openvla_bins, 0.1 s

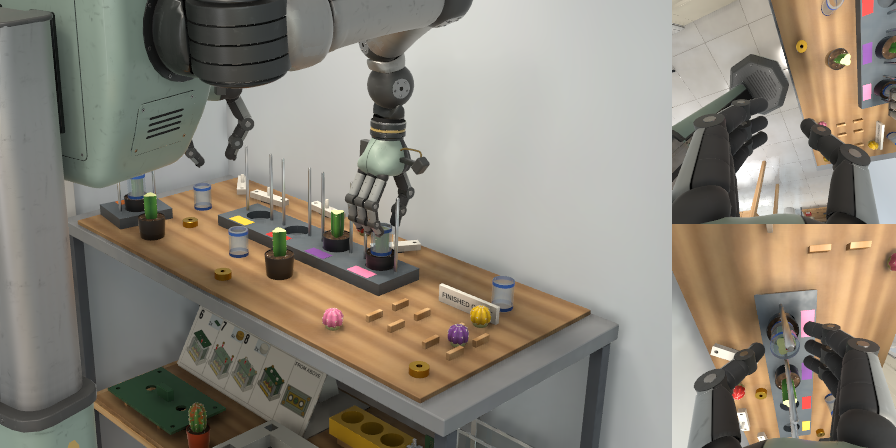R 80 -6 1749, -4 95 30, -73 17 -66, 46, tips 0 -32 145, 23 31 146, 0 32 146, -23 31 146. L -191 -113 1588, -4 94 35, 93 -9 34, 38, tips 0 29 145, 23 -27 146, 0 -27 146, -23 -27 146. Base. Camera 1578, 1 -93 -36

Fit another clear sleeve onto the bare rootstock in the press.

133 112 119 128 128 128 98 128 128 128 128 128 128 128 128 128 128 128 128 128 128 128 128 128 128 77 128 128 128 128 128 128 128 128 128 128 128 128 128 128 128
